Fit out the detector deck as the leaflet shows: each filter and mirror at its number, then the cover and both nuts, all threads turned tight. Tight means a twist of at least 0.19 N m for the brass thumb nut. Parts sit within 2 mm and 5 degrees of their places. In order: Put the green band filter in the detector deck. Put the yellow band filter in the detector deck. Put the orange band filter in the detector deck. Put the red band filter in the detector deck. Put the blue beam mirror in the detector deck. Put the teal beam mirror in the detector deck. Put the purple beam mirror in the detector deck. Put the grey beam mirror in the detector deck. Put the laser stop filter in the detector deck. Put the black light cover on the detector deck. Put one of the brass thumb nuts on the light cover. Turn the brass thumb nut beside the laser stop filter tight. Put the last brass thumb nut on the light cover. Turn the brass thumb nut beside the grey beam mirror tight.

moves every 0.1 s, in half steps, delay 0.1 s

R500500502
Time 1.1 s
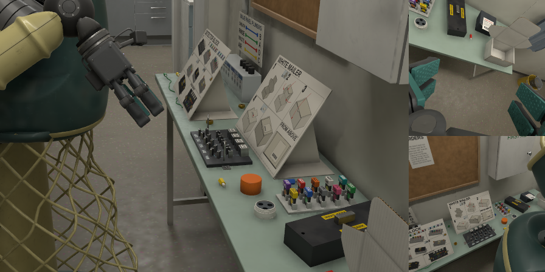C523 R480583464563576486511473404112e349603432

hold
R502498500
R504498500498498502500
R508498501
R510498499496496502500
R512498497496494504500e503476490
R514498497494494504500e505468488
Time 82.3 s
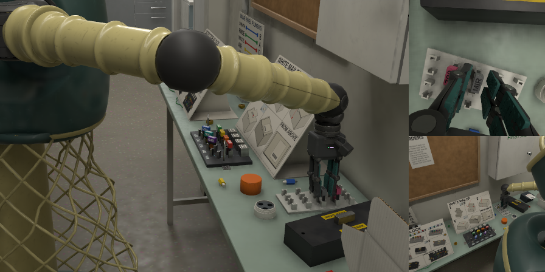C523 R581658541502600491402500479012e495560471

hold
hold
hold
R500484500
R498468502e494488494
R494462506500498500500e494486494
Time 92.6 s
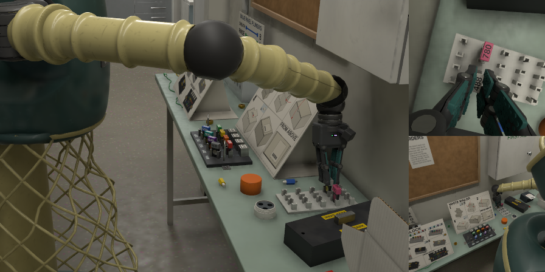C523 R588657555505597477402500479012e506558489

R494466502500498500500
R486472503500494498500
R468482506502488496500e484490471
R447492511504482496500e477496458
R427494519506474496500
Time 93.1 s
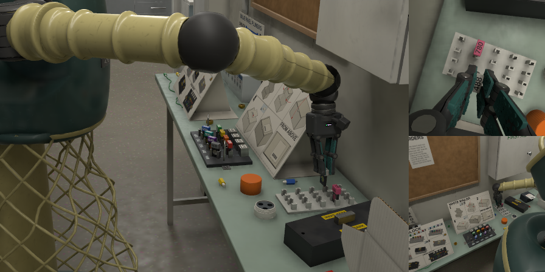C523 R581651557510597479405503470012e503554483

R412490529506468496500
R407482542506466498500
R412476555504464500500
R422476565504462502500
R429478574504462502500
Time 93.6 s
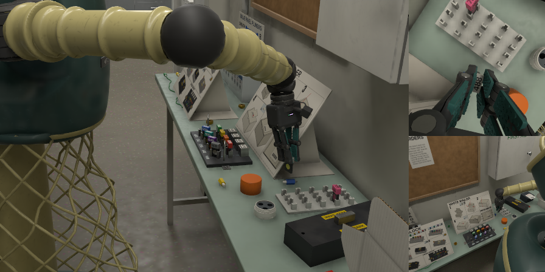C523 R558646569518598488420507441012e497549475

R433486582504462500500e513496521
R436492588502464498500e520504529
R438494590502464498500e524500538
R440496590502464498500
R442494591500464498500
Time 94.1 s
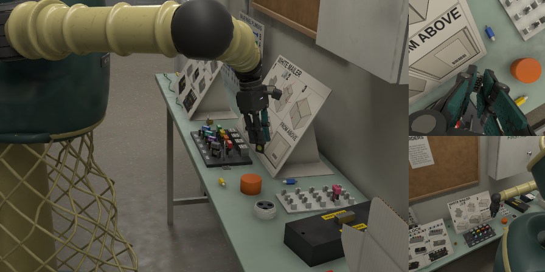C523 R540643593522597497445510417012e503547484

R444492591500464498500
R442494589498464500500
R440496590498464500500
R442496591498464500500
R442496589496466500500e529502582
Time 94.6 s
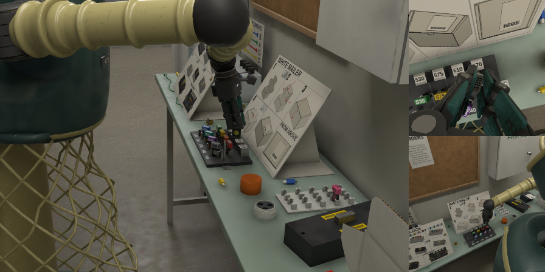C523 R525642618524597502477508403012e512545504

R442496587494466500500
R440498588496466500500
R440500590496466500500
R440504586494466498500
R447510575494470498500
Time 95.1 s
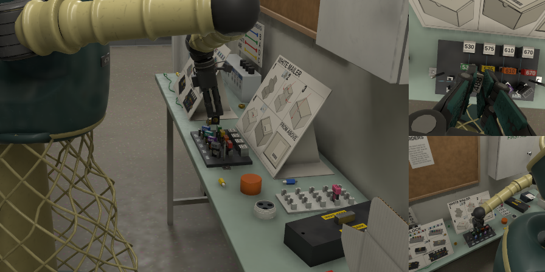C523 R508642642524597504509502400012e518544530

R456516559496476500500
R472520534498484502500
R489522513
R498514504502498500500
hold
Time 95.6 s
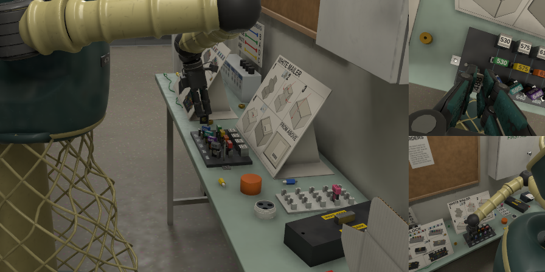C523 R502647651523597505521500402012e520546541

hold
hold
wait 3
R498500498
hold
hold
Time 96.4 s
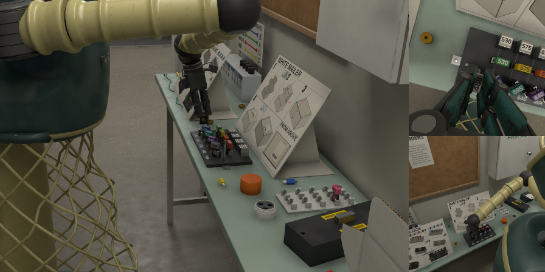C523 R502647651523597505522500402012e520547541

hold
R504504498499500508500
R506510496501500516500
R506516498501500514500
R502518498
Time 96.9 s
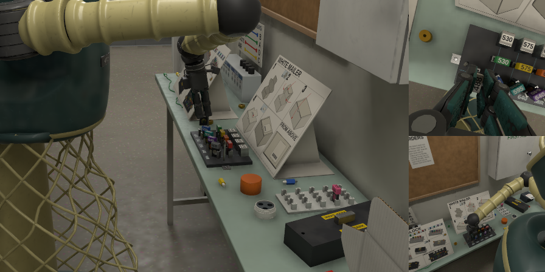C523 R503648651516599506522502402012e520550538

R498514500
R498508502
R500504504
R500502504
R500500504500500496500
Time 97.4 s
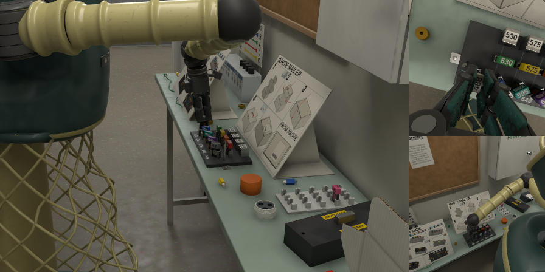C523 R503651651515599506522502402012e520551538

R502500502502500494500
R500500498502500492500
R498502498502500492500
R496504498502500492500
R496506500502500494500
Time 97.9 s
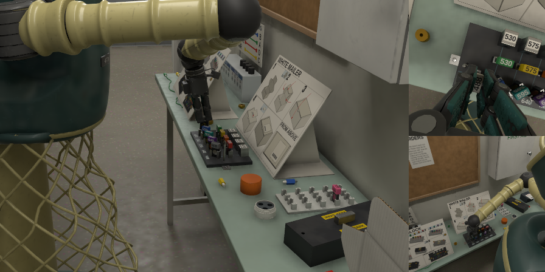C523 R502652651521598507522502402012e520550539

hold
hold
hold
R500508500
R500518498502500500500
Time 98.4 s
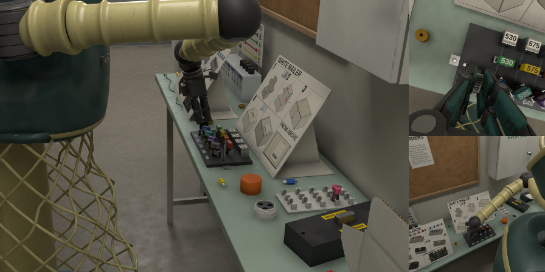C523 R502652651522597508522503402012e520551540

R500520498
R500516498
R500512500
R500508500500500500510
R500504498500500500506
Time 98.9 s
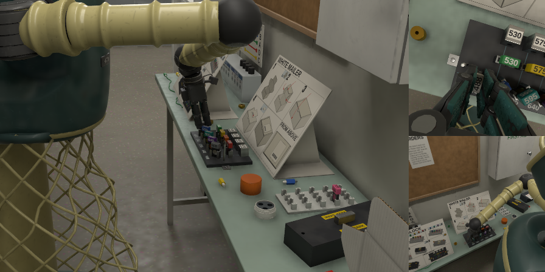C523 R502657651522597509522504403012e520554539

R500500496
hold
R500496500
R500482500
R500468500e499484490
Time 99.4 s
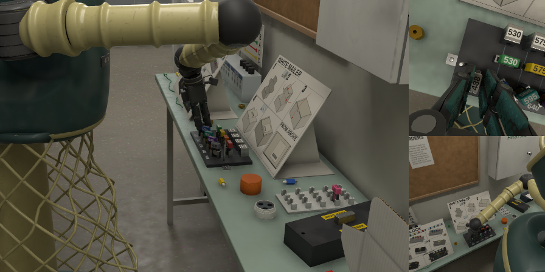C523 R502657650522597509522504403018e520553539

R500460500e497480492
R500458498e497476490
R507462490
R515472477
R531482452500498502500
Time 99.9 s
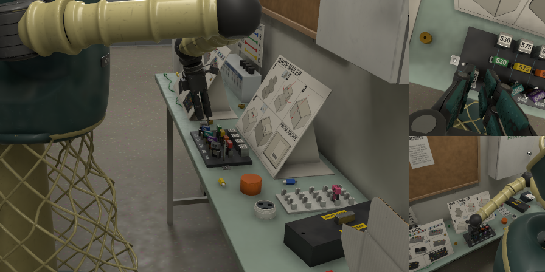C523 R503647649522597509522504402018e519548536

R545488429500496502518
R551494415498496502500
R556496409498496500500
R558496409498496500500
R558496407498496500500
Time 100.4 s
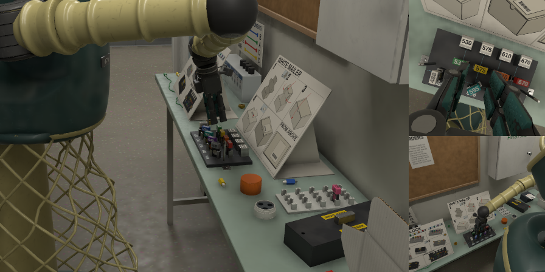C523 R515644630521597509525504403036e515543514

R556498407500496500500e464496406
R556498407498496500500e462498407
R556498407498496498500
R556498407498496498500
R554500407498496498500
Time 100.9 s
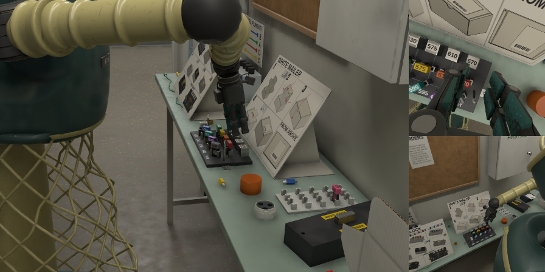C523 R532643601521597509529503404036e502541484

R554500407498496498500
R554500405
R554500407498496500500e456504437
R552500407e457508443
R552502405498496498500e459506449
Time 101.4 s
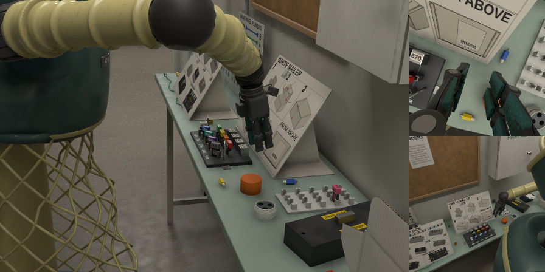C523 R545643578522597509533501406036e492541469

R554502405498496498500e459506451
R552502405498496498500e461508455
R552500405e462508460
R552500407498496500500
R550502407
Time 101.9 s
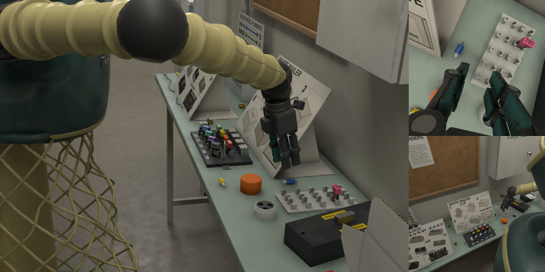C523 R560643551523597509536500407036e480543456

R550504405500496498500
R550504405500496498500
R548504405500496500500
R548502405498496500500
R548502405498496498500e481522481
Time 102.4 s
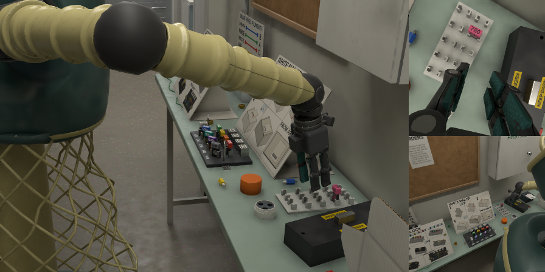C523 R573644524522597510540500408036e473546449

R543504415500496498500
R539506422500496500500
R529510446
R518512471
R507506488
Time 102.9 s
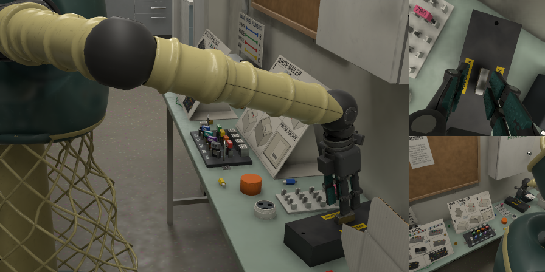C523 R585647501521597511544501410036e470552446

R500500498500500498500
hold
hold
hold
hold
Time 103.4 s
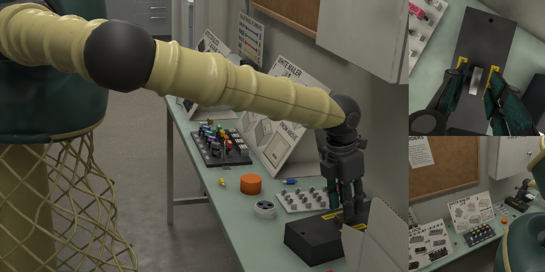C523 R585647500522597511544500410036e470552446

hold
R500498504
hold
hold
hold
R500508500500498500500
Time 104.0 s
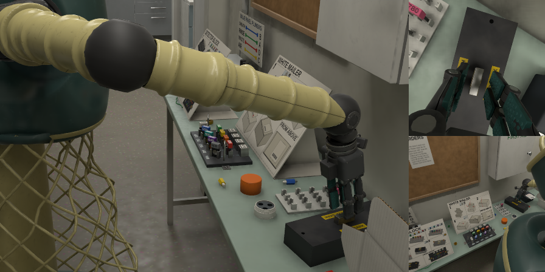C523 R585647501522597511544500410036e470552446

R500518500500496500500
R500524502
R500522502
R500514502
R500506500
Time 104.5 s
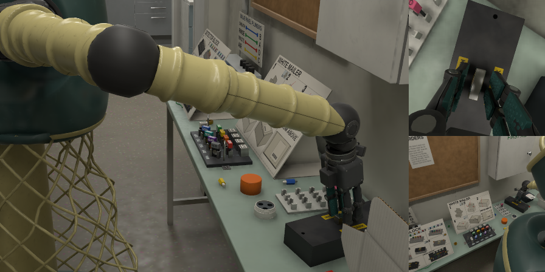C523 R585652501522597512545500411036e471554446

hold
hold
R500500502500500500464
hold
hold
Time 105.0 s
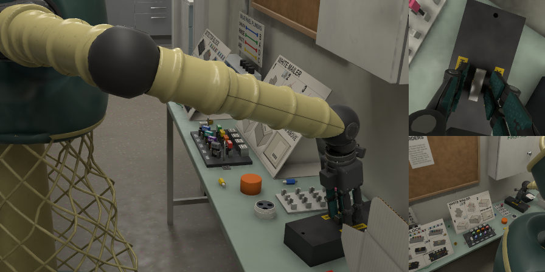C523 R585653501522597512545500411022e471555446

hold
hold
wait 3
R500484500
R498466502
R491452509500496500500
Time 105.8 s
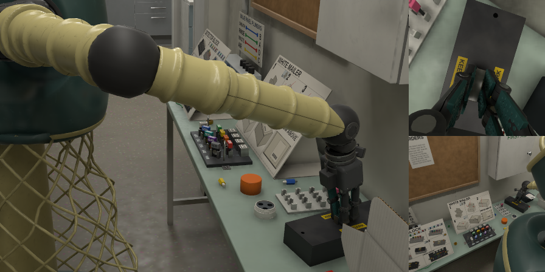C523 R585652501522597511545500411016e471554446

R483448519500494500500
R468446536500488500500
R453444553500480498500
R440450564500476500500
R433456572500474502500
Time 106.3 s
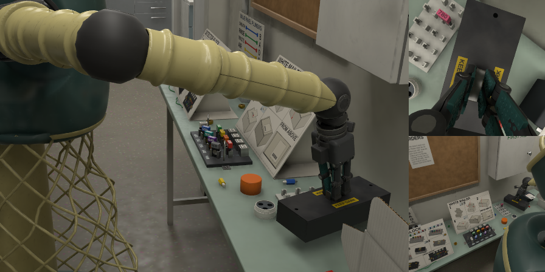C523 R579638508522597513554499416016e466547444

R431466578498474502500e490488495
R431474580498474504500e496488500
R431478578498472504500
R429478578498472504500
R429480578498472504500
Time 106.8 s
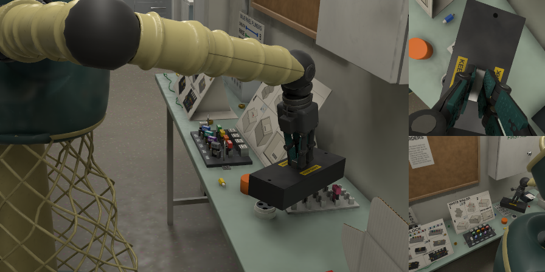C523 R558629531516597516575498433016e464541443

R429482580498472504500
R435482582500472504500
R438484586500472504500e527492522
R444490591500472504500
R450496595502472502500
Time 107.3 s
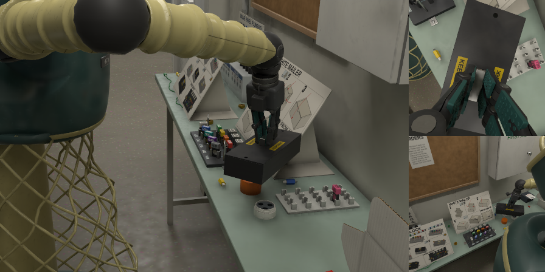C523 R540625553509598518590500455016e470537449

R458500600502474502500
R462502600502474502500
R466504600502474500500
R468504600502476500500e558504562
R468504600502476500500e558508564
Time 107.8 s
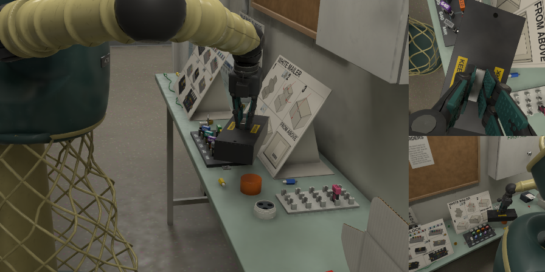C523 R529625580503598520598501479016e485535464

R468504602504474500500
R466504602504474500500
R466504600502476500500
R468504598504476498500
R468506598504476498500
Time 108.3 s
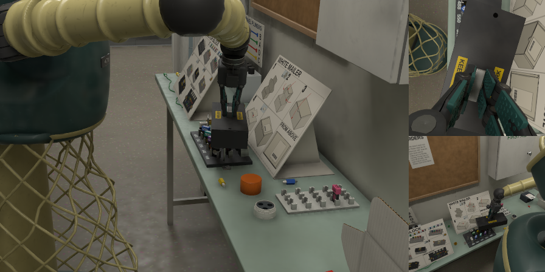C523 R520627608498598522600501503016e501536485

R468508590504478500500e542518573
R473508578504480500500
R483508555504486498500
R488508533502492498500
R493506514
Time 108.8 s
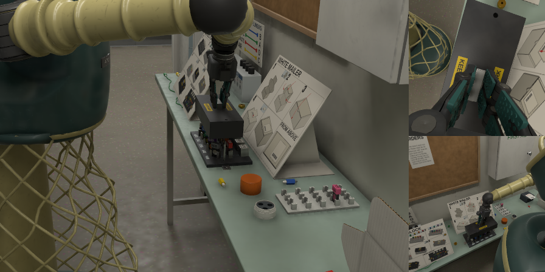C523 R514630629495597524598500521016e509540501

R498502504
hold
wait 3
R500498498
hold
hold
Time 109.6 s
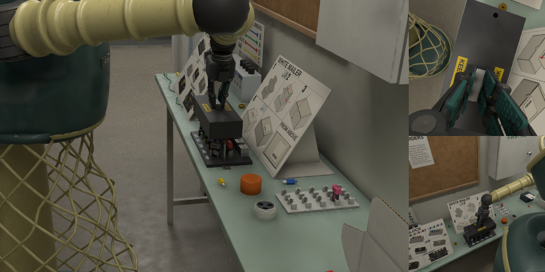C523 R513630630495597524598500522016e510540501

hold
R500518500
R500538500
R500550500
R500554500
